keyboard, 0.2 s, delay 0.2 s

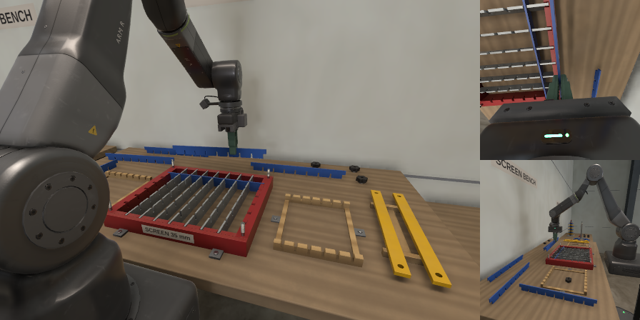R -26 231 686, 3 100 0, 30 -1 95, 4. Base. Camera 345, -1 36 93, 100 2 0

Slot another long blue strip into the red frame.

> a6 f14 s28 x4
